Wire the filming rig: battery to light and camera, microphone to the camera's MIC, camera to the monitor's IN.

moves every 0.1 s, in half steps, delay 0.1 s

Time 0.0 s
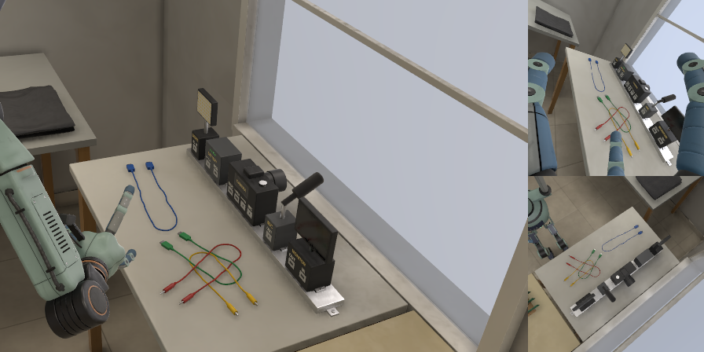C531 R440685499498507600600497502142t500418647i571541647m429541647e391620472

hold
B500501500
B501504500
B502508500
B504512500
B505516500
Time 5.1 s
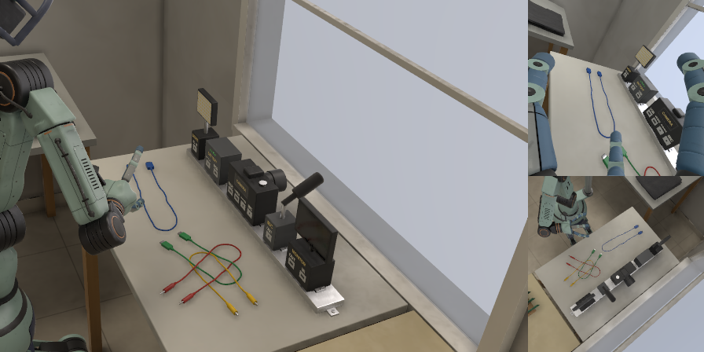C531 R431711580498507600600497503142t500418647i571541647m429541647e386644556

R499508499
hold
hold
hold
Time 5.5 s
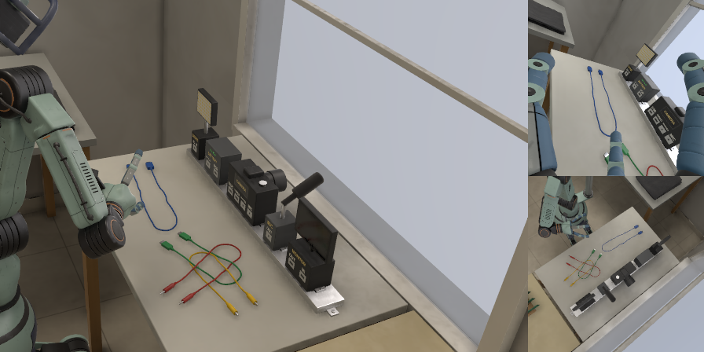C531 R431712580498507600600497503142t500418647i571541647m429541647e384649558

R500502500
E498500
E482500
E454501
E419502
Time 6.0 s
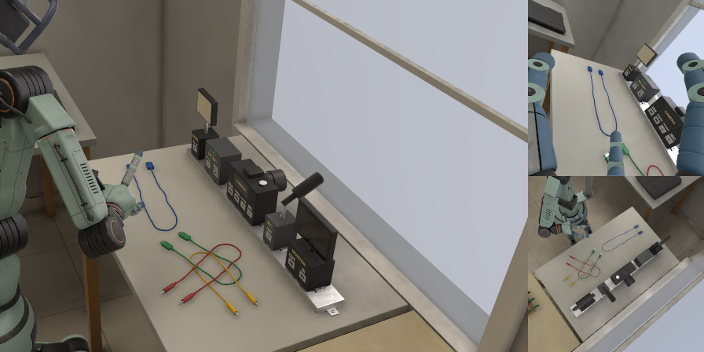C531 R431713580498507600600497503142t500418647i571541647m429541647e385649558

E391502
E376502
E380502
E399502
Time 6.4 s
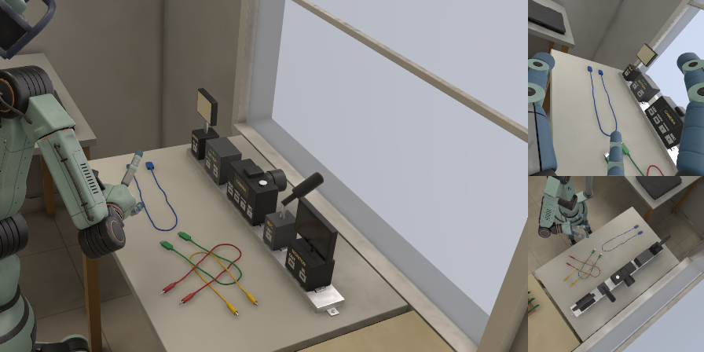C531 R431713580498507600600497503142t500418647i571541647m429541647e385649558

E432501
hold
hold
hold
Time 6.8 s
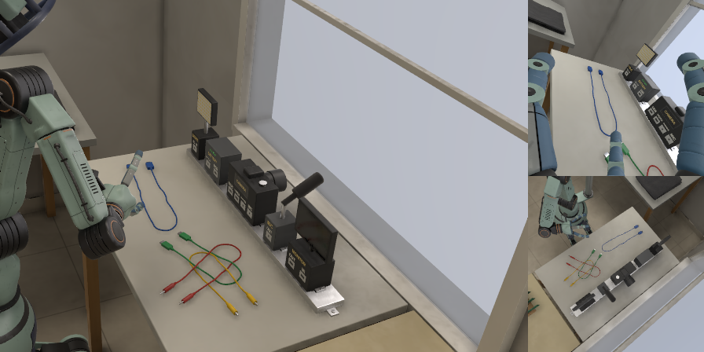C531 R431713580498507600600497503142t500418647i571541647m429541647e385649558

hold
hold
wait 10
R508502496492502502500t500502500i498499500m502499500
R520504493482504503500t500512500i490494500m510494500
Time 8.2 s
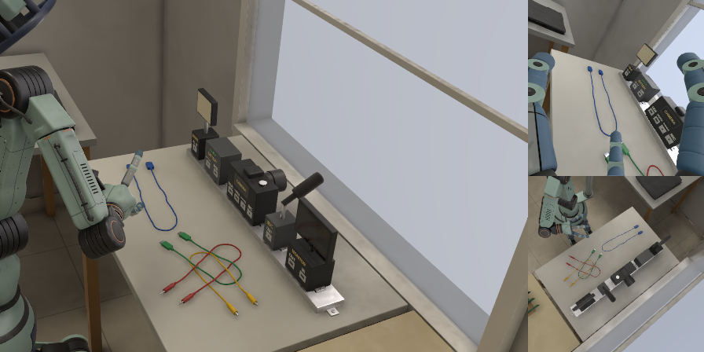C531 R431713580498507600600497503142t500418647i571541647m429541647e385649558

R535508485470506507500i490494500m510494500
R547512480458510510500t500510499i491495499m509495499
R553512478452514510500t500507499i491495499m509495499
R557512480450518510500t500506500i490495500m510495500
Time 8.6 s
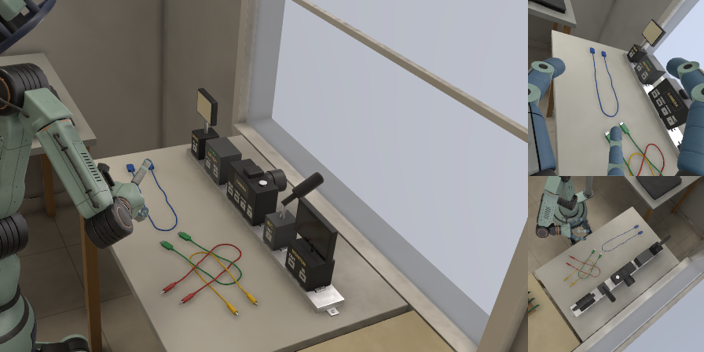C531 R438715576501528596600502498124t500430647i560535647m440535647e381649560

R557514480450520508500t500506500i489494500m511494500
R557514478450522506500t500506500i489494500m511494500
R557514478450524504500t500507500i490494500m510494500
R559516479450524504500t500508500i490494500m510494500
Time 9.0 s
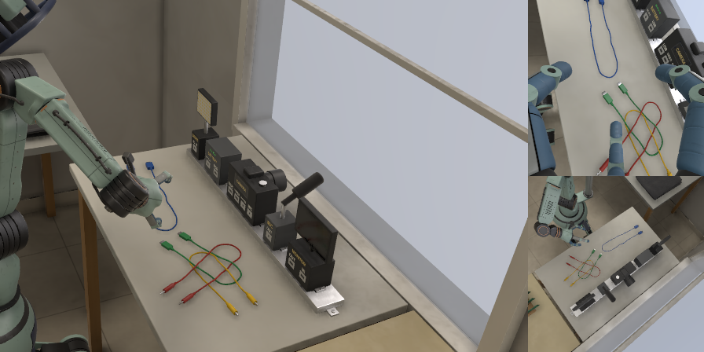C531 R451719571510562578598505483100t500438646i548528647m452528647e375648563

R561520479452526504500t500508500i490494496m510494496
R565522479454528504500t500509500i490494492m510494492
R569526477454532504500t500509500i489494488m511494488
R573530475456534502500t500510499i489494490m511494490
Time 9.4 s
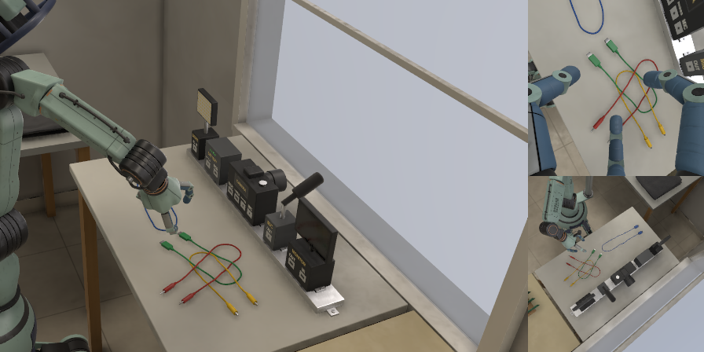C531 R464724566519585548593499464074t500447646i536521643m464521643e373648562

R579536473458534502500t500512493i490494493m510494493
R585542472460536502500t500512490i491494497m509494497
R593550468460538502500t500512488i491495499m509495499
R598554466462540502500t500511492i495497500m505497500
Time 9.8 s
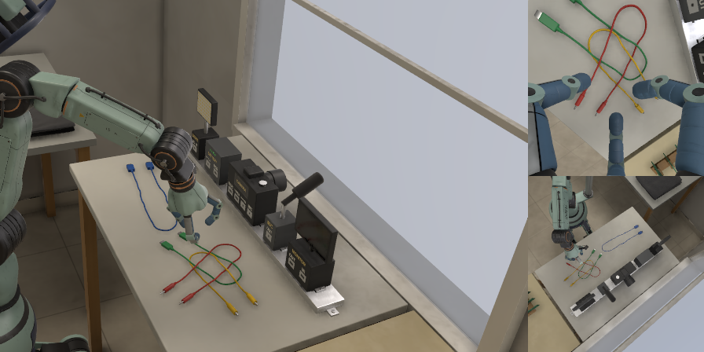C531 R482731558525596514581487443046t500462641i524514633m476514633e383649559

R600558464464542500500t500508496i495497500m505497500
R594560466468540499500t500507499
R577562471474532499500t500505500
R555560478480524499500t500505500
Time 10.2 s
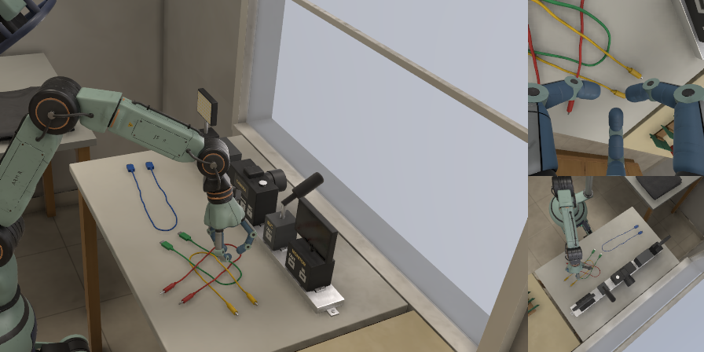C531 R503742550523595481562471427028t500473633i517510633m483510633e406658560

R529550487486512497500t500503499i499499499m501500499
R508538494494504498500t500505498i495497497m505497497
R500520498t500504500i499500500m501500500
Rt500503499i496498498m504498498
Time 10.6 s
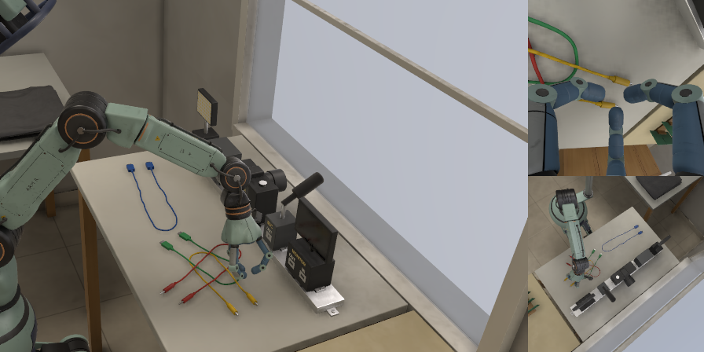C531 R511752546522593469553463424022t500479632i515509632m485509632e416664561

R498502500t500501501i502502502m498501502
Ri502501501m498501501
hold
hold
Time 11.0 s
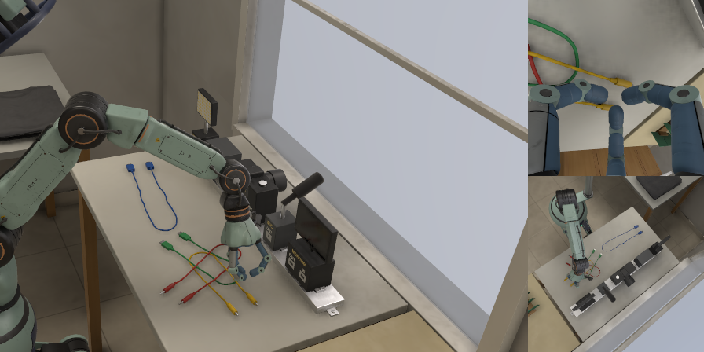C531 R511753546522593469553463424019t500481632i514509632m486508632e416665561

hold
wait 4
Rt500512504
Rt500516502
Rt500522493
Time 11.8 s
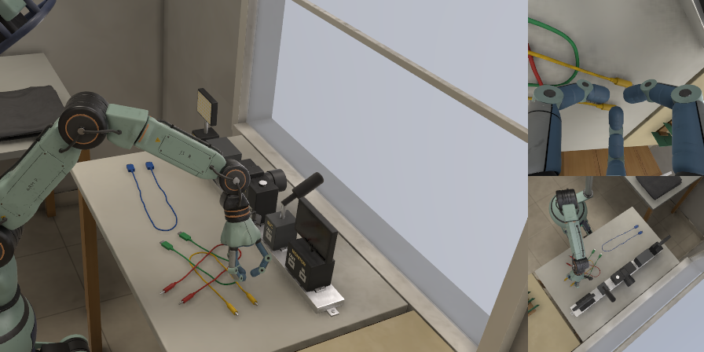C531 R511753546522593469553463424017t500487635i515509633m484509633e416664561

Rt500525482
Rt500524480
Rt500521478
Rt500516482
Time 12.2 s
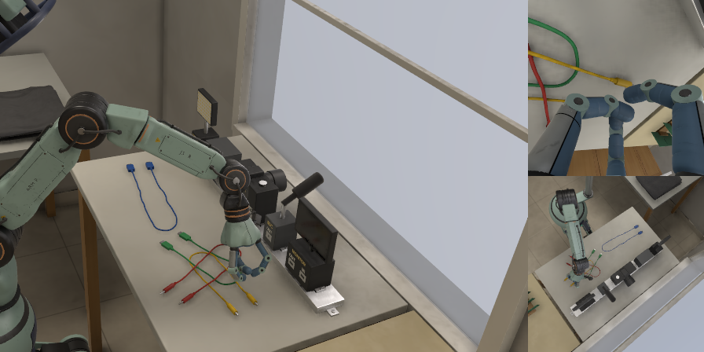C531 R511753546522593469553463424019t500516618i515509633m484509633e416664561

hold
Rt500504494
hold
hold
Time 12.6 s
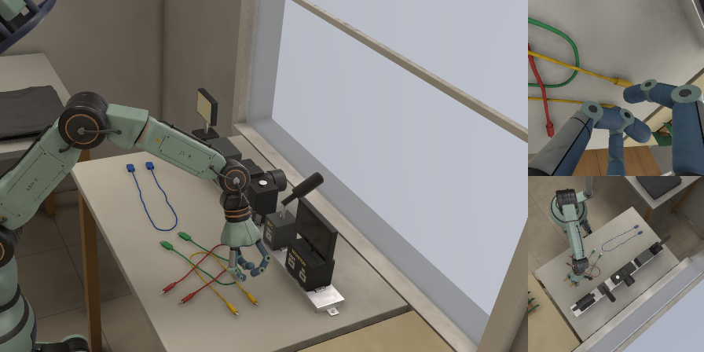C531 R511753546522593469553463424027t500528603i515509633m484509633e416664561

R500512496t500500499
R502526492
R503542488t500500501
R503548488498498500500t500500501
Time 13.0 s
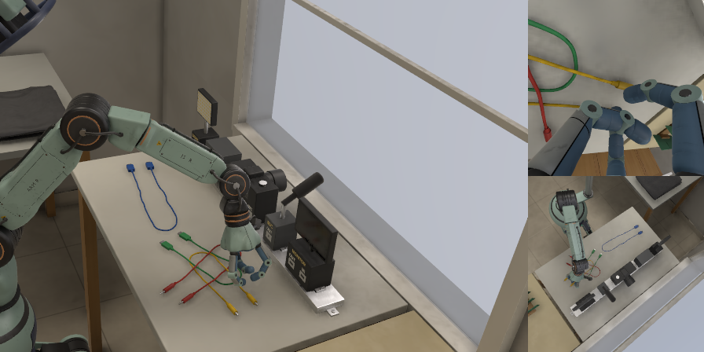C531 R511757545522593469553463424027t500528602i515509633m484509633e417665561

R500542492
R500530498t500500498
R500516500t500499497
hold
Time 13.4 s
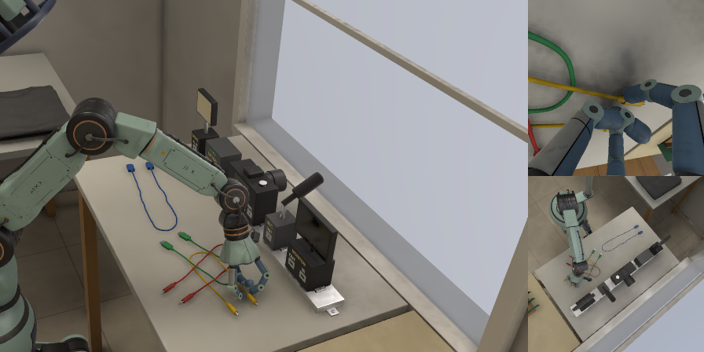C531 R511765544522593469554462425027t500528602i515509633m484509633e421668561

hold
hold
Rt500500501i493496502m507496502
Rt500501501i489493491m511493491
Rt500501502i488493491m512493491
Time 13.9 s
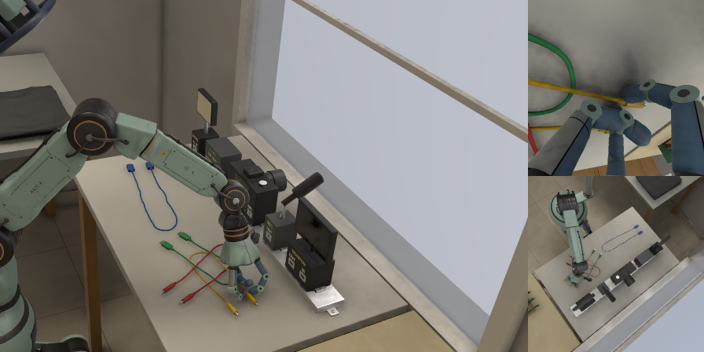C531 R511765544522592469554462425023t500527600i513508634m487508634e421668561

Rt500501502i489493490m511493490
Ri488496490m511496490
Rt500499499i487498490m512498490
Rt500499497
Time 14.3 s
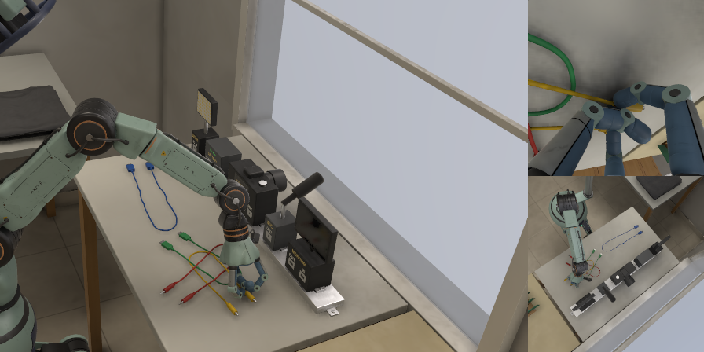C531 R511765544522592469554462425015t500529602i508501627m491501627e421668561

Ri488500491
Rt500500499i490500493m510500493
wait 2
R500486500
R500470502
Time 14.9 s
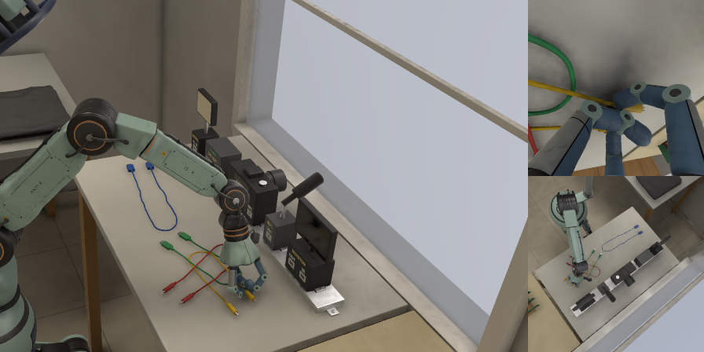C531 R511765544522593469554462425014t500528600i508501627m491501627e421668561

R495454512502496502500
R489444530504490502500
R476454557506478502500
R462472584508470502500
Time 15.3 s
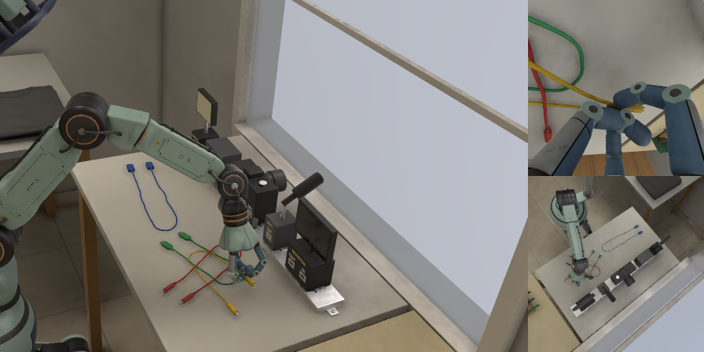C531 R509755548523593472558464427014t500528600i508501627m491501627e417665561

R454482602510464502500
R449484612512458503500
R449484612512456501500
R449486614510456498500
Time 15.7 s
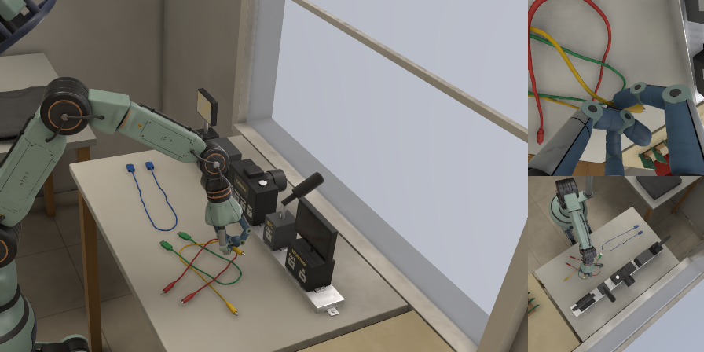C531 R499751571527595486577469444015t500528600i508501627m491501627e406658564

R449488616508458498500
R449492616508458498500
R449494618506458498500
R449496618502458496500
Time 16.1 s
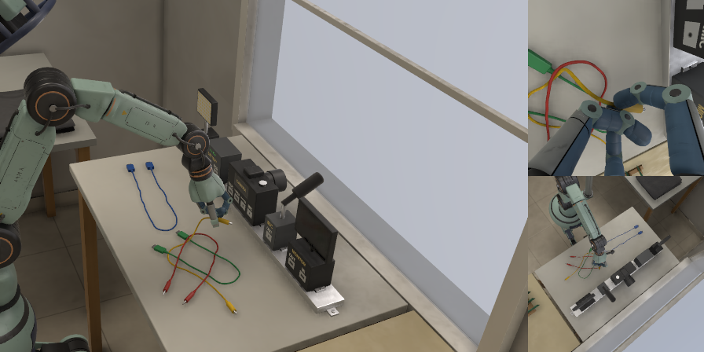C531 R489749596532595500590470470014t500528600i508501627m491501627e397654566

R449500618500458496500
R449502618500458494500
R447506618498458494500
R447508616496458496500
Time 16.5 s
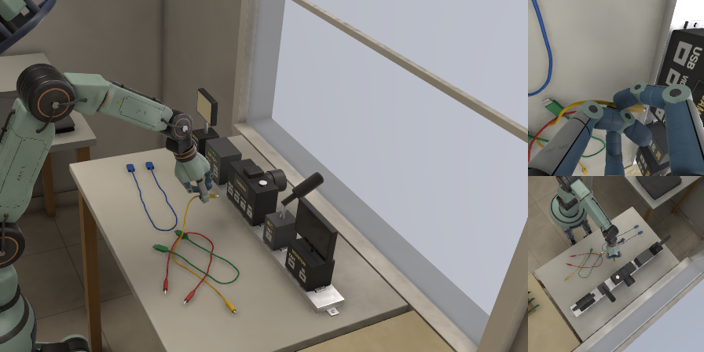C531 R478749622534594509594466499014t500528600i508501627m491501627e394654568

R449510616496460496500
R451510616496460496500
R451510614494460494500
R457512606494464494500
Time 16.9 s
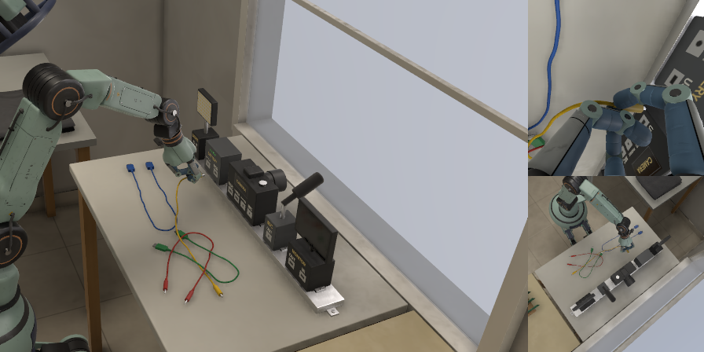C531 R467751647534593515588463529015t500528600i508501627m491501627e396656576

R474524587498472496500
R495534566500482498500
R510532538500490498500
R515526519
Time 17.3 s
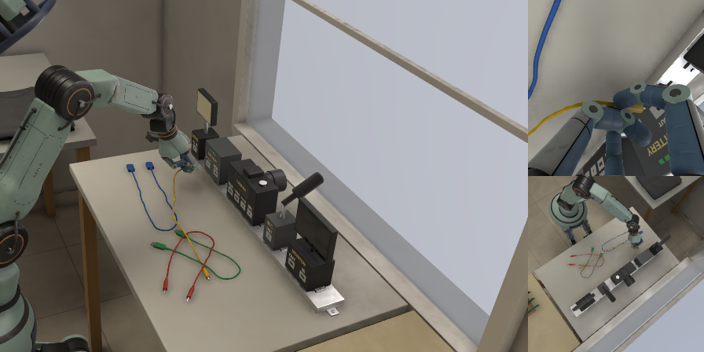C531 R463756665533592519581462545014t500528600i508501627m491501627e399661586

R512514505
hold
hold
hold
R508492500498500504500
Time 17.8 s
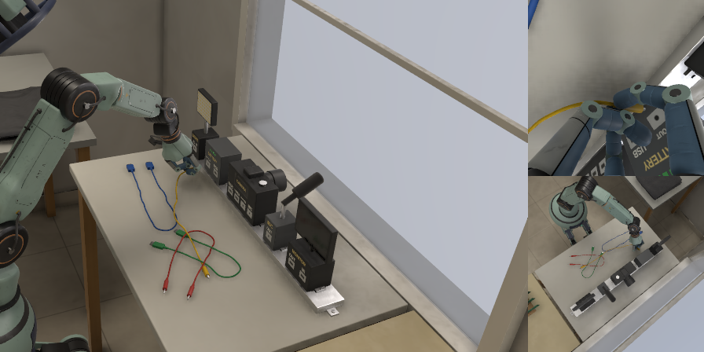C531 R465759666533592519580461546015t500528600i508501627m491501627e401664589

R514484503494498510500
R520484505493496512500
R522488507496496508500
R522494509
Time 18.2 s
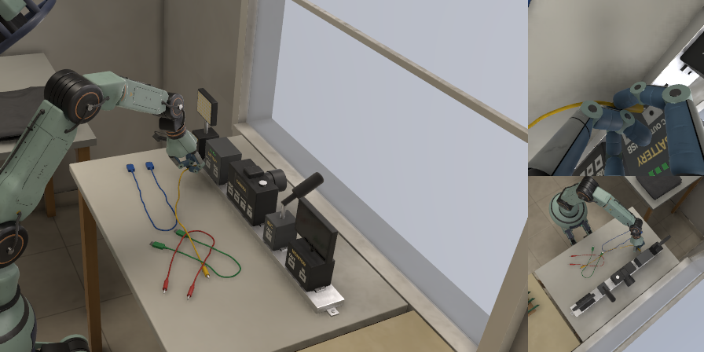C531 R467756667528595517581467549014t500528600i508501627m491501627e403666591

R518498509500500498500
R518500509504500492500
R518498511507500486500
R520498511509500482500
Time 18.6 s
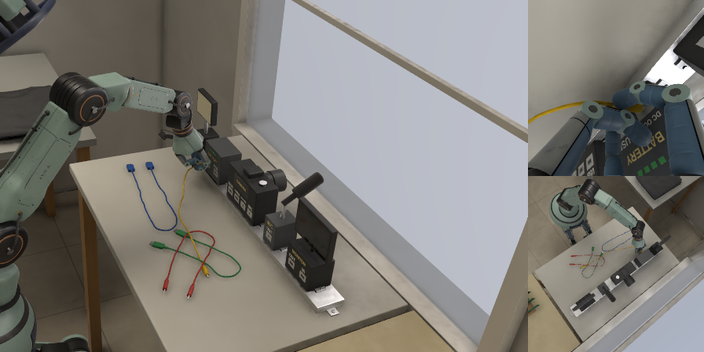C531 R471756668528594517580467549015t500528600i508499625m491500626e405668592

R519500513511500482500
R521500513511500484500
R521502513509500486500
hold
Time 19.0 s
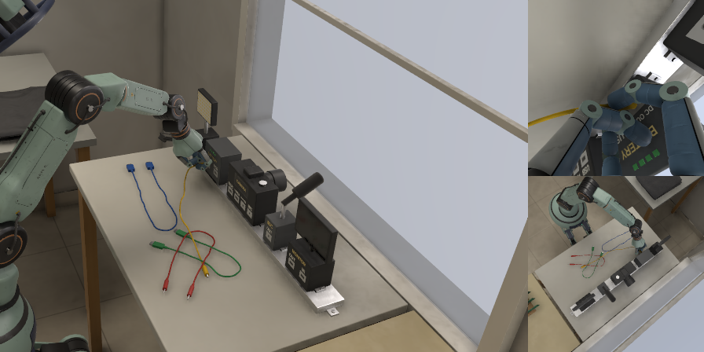C531 R474755670539589523576454547017t500528600i508494622m491495622e403666591

R514502509t500500502m509506499
R508502504t500500499i492507500m506505500
R500502500i494505500
R492504498500500500500
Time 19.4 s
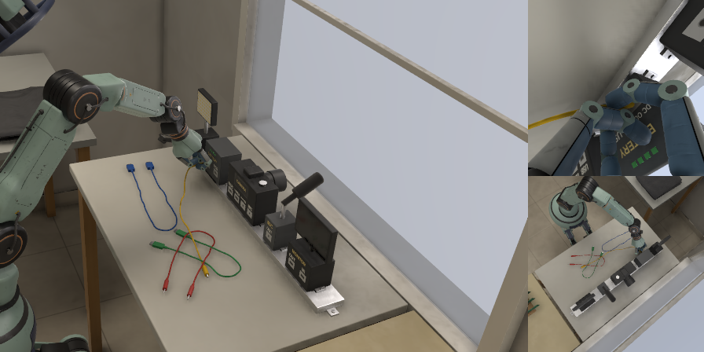C531 R474755670543587525574450546017t500528601i508493621m491494621e403665590

R488502495i494504498m507504498
R492500496t500500501i493502497m507502497
hold
hold
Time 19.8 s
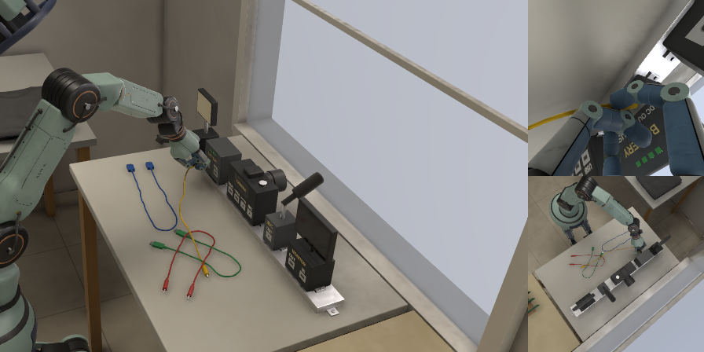C531 R473755669543587525574450546015t500528599i508498624m491498624e402664589

hold
hold
R506500504
R514500509500500498500
R522500511502500496500
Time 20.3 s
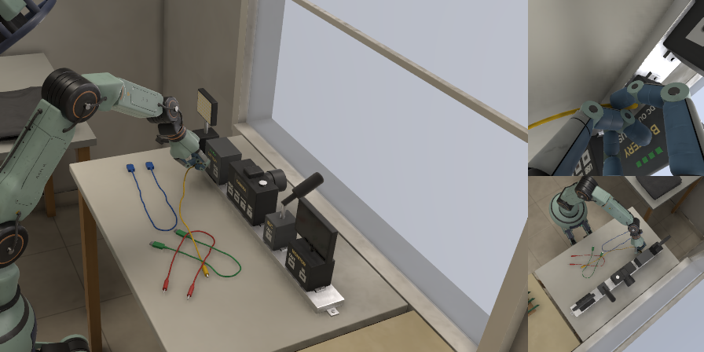C531 R473755669543587525574451546015t500528600i508497624m491497624e402664589

R527500513502500496500
R527502515504500492500i495503500m505503500
R525504515506500490500i495505500m506505500
R521504513504500492500
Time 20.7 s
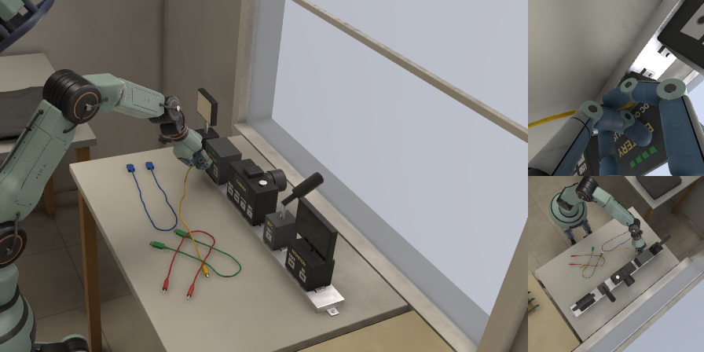C531 R475755671546585526572447545021t500528600i508490619m491490619e403665590

R518504511t500500501
R508504504t500500502
R496504498i496505502m503505502
R486504493
